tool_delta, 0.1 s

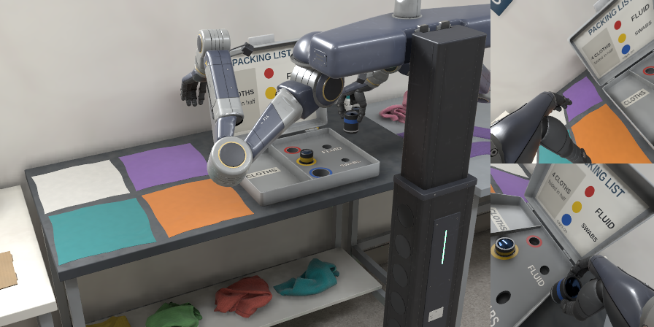R 311 791 1880, 0 100 0, -72 0 69, 41, tips 15 19 124, 24 75 125, 6 75 125, -10 43 56, -22 42 51. L -125 631 1586, 0 100 0, 43 0 -90, 96, tips 15 12 123, 21 -106 124, 4 -106 125, -13 -107 122, -28 -104 102. Base. Camera 924, -2 45 89, 100 3 0

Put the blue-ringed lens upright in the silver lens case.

R537491500500500495485t502521496i499488498m500491498r500500500l501500500 L500500500
